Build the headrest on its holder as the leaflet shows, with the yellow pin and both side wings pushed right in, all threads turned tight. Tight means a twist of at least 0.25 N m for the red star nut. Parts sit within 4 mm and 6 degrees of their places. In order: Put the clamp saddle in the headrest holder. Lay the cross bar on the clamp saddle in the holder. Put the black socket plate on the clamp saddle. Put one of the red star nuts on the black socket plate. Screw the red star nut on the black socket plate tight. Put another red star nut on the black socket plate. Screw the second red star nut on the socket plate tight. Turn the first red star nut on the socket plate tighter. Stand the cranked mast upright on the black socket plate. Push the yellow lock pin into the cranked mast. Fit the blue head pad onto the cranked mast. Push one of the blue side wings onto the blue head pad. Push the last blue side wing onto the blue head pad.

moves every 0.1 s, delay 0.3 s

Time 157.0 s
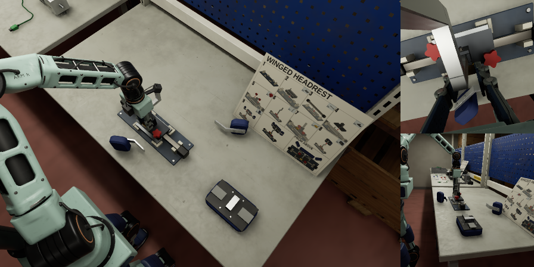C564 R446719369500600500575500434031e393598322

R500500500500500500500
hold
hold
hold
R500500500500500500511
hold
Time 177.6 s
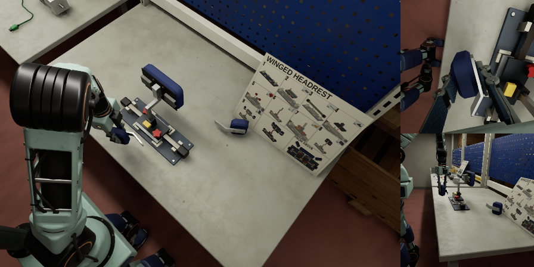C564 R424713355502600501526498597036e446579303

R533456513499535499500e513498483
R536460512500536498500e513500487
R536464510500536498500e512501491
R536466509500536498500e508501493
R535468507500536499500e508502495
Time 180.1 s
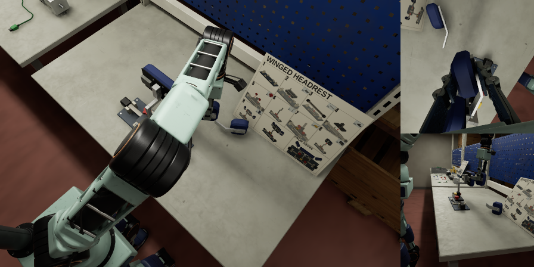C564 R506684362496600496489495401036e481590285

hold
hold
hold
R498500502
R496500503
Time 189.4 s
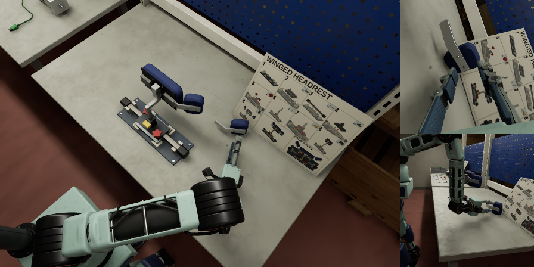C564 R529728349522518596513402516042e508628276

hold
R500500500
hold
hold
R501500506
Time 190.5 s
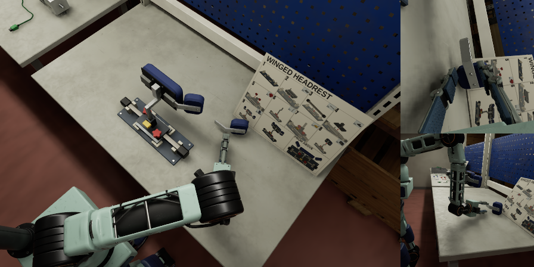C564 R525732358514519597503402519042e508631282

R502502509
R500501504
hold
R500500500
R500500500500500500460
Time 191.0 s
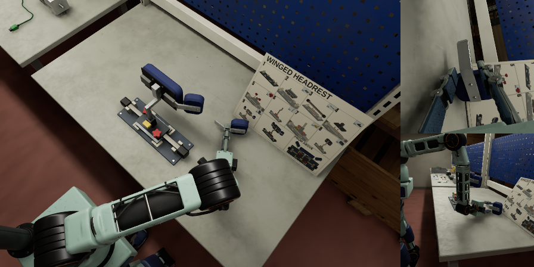C564 R526733366513519597503402519042e507633287

R500500500500500500460
R500500500500500500460
R500500500500500500466
hold
hold
hold
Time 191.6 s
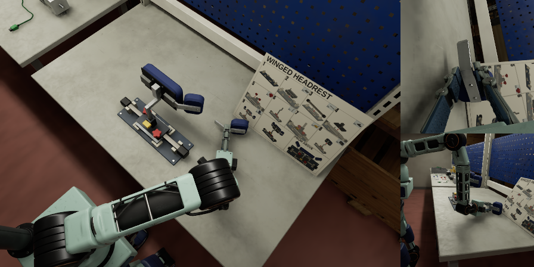C564 R526733367514519597503402519025e507633287

hold
R500494500
R500486500
R500475500499501497500
R501465501499501494500
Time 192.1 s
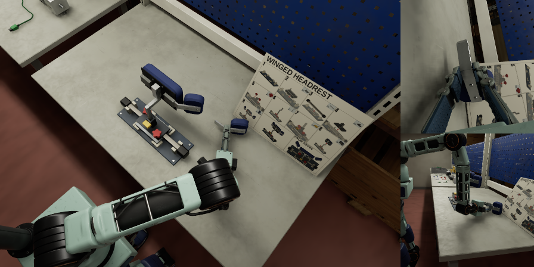C564 R526732367514519597503402519024e507632287

R502454504499501489500
R503447505499502485500
R503445508498503480500e472453505
R503443512496504476500e465453509
R500444516495505475500
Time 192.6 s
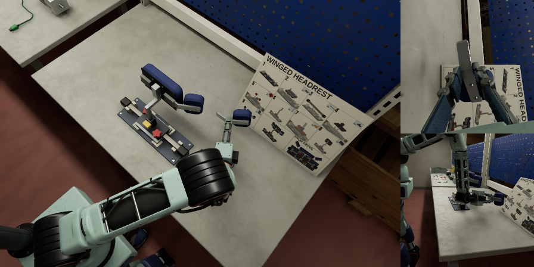C564 R527714368518519596491403521024e502618286

R497443520495505474500
R492445524493506473500
R488449528492506473500
R483452531491507473500
R480457532490507473500
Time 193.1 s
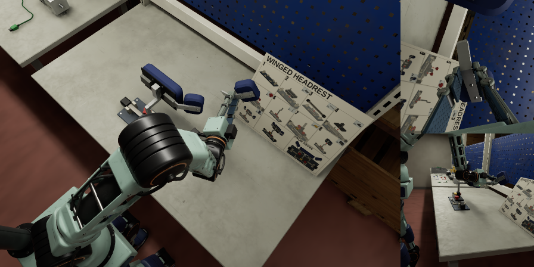C564 R526683376534515593451418531024e482593289

R475461534489507473500
R470464536488507474500
R465471535487508475500
R459475535486508475500
R456480533485508476500
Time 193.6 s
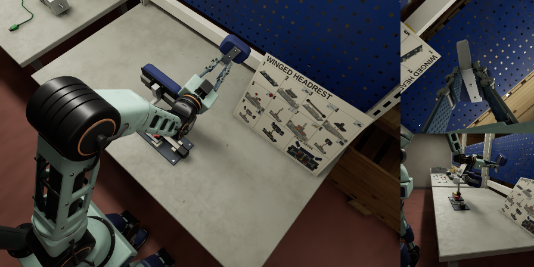C564 R513657395554509584423464553024e452577295

R454485530484509477500
R451491527484509478500
R448495524483509478500
R446500520482509478500
R445505516482510479500
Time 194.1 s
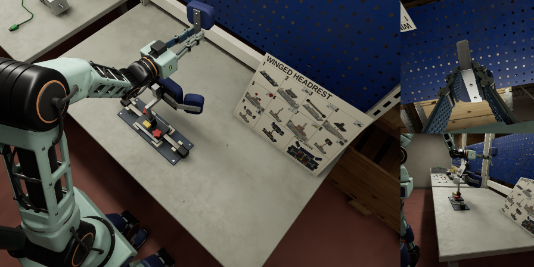C564 R491647411568505573427512567024e436577303

R445511512481510480500
R445517509479510481500
R448522504478511482500
R449528500478512482500
R453535497477511483500
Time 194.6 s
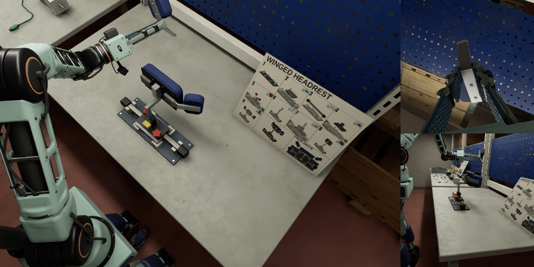C564 R458651421582498557457564563024e415590321

R460540494477511484500
R468545492477512485500
R474549491477512487500
R481549491479510489500
R488542491483508491500
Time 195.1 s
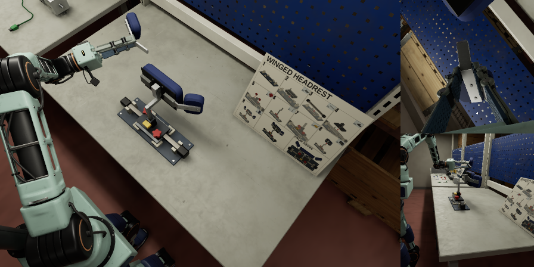C564 R434671419592492539494594533024e397615335

R494532493487507494500
R497522496491504497500
R499510498e494510501
R500502499499500500500
hold
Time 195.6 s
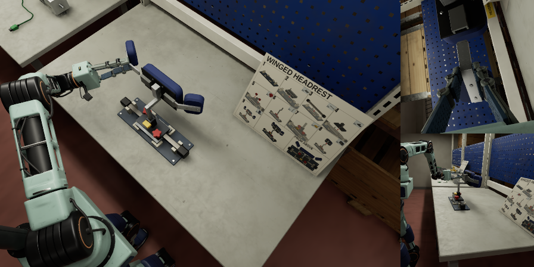C564 R427691415595488527511599504024e390636340

hold
hold
R501499498
R503498497
R504498496501500499500
R504498496
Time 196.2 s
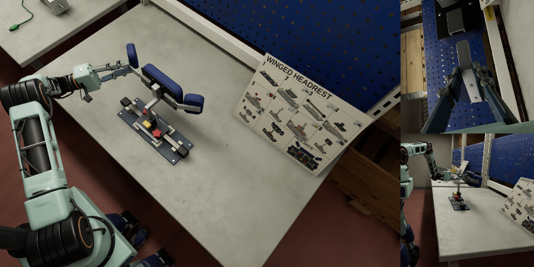C564 R427692414595488527512599502024e389637340

R503498496
R503498496
R504498496
R504499496
R504499496
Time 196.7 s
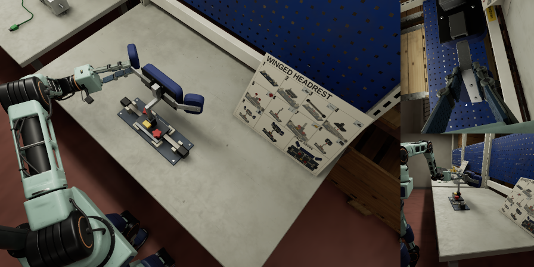C564 R429691412595487527513599503024e389635340

R504500496
R505500496
R505500496
R504499497
R504500497
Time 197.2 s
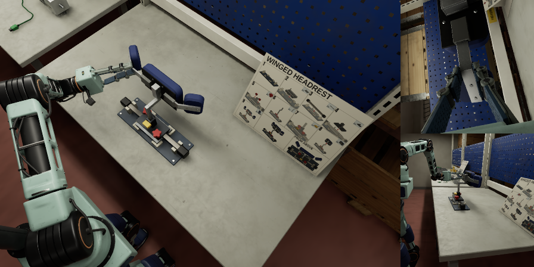C564 R432691410595487527513599503024e391633340

R504500496
R504500496
R504500496
R504500496
R504500496
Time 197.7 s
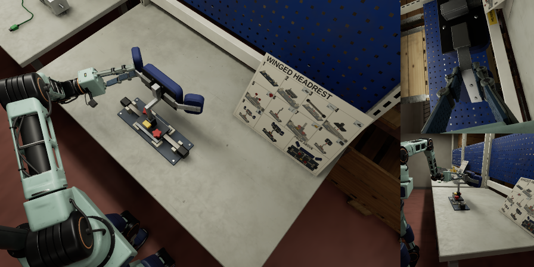C564 R434691408595487527513599503024e391631340

R504500496
R504499496
R504499497
R504500496
R504500496
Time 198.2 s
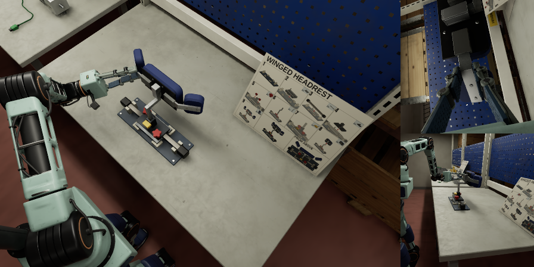C564 R436691406595487527513599503024e392629340

R505500496
R505500496
R504500497
R502500498
hold
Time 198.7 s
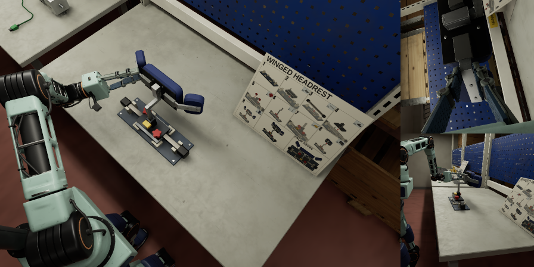C564 R439691404595487527513599503024e394627339

R502500499
R502500499
R502500499
R501500498
R502500498
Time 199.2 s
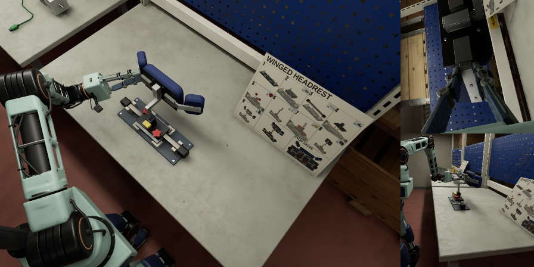C564 R440691403595487527513599503024e394627339

hold
R502500498
hold
hold
hold
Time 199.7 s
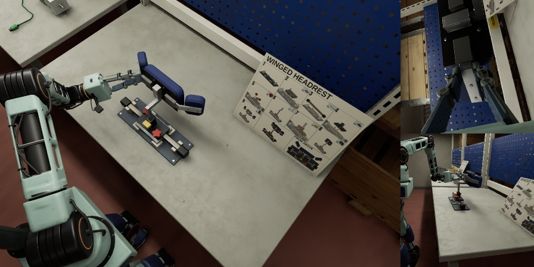C564 R440691402595487528513599503024e394626339

R500500500500500500500
hold
hold
hold
R500500500500500500516
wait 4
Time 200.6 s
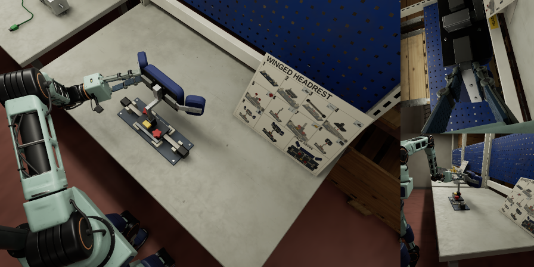C564 R440690402595487528513599503024e394626339

hold
R499500499
R495501497e490501497
R487503496e482503494
R476504494e481505494
R468503491e475506491
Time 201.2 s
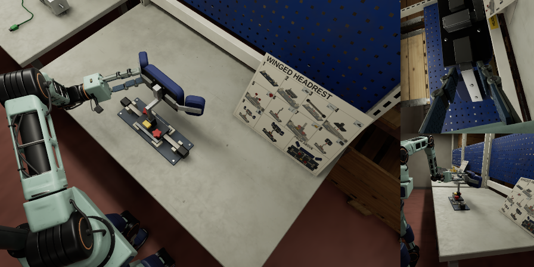C564 R439691402595487528513599503040e393626339

R461500489e467506486
R457498489e464505482
R460495490e469504483
R466493491e474502483
R476494493e483501488
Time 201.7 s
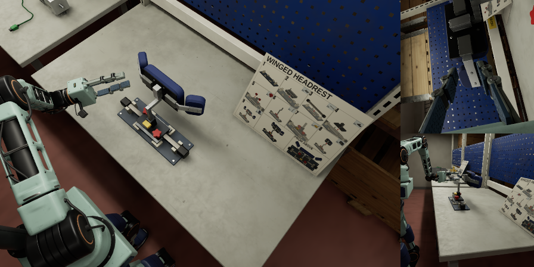C564 R423691397595487528513599503040e381628334

R485495495
R494498498
hold
hold
hold
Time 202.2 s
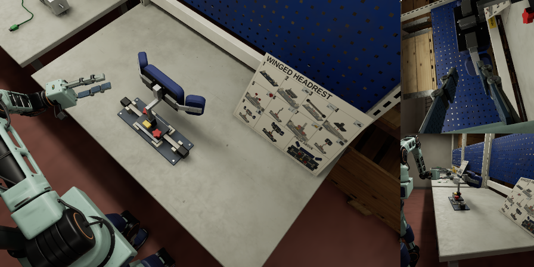C564 R409689393595487528512599503040e370629326

hold
hold
hold
hold
hold
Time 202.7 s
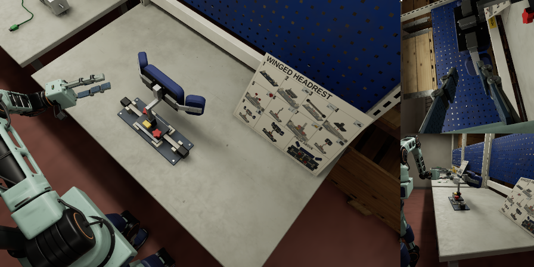C564 R409689393595487528513599503040e369629326

hold
hold
hold
hold
hold
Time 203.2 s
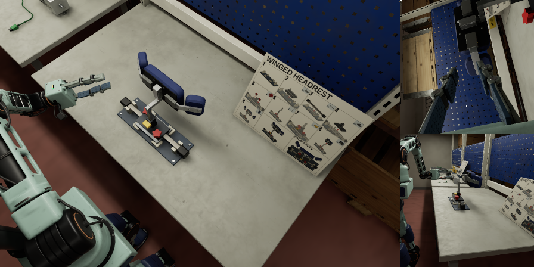C564 R409689393595487528513599503040e369629326

done
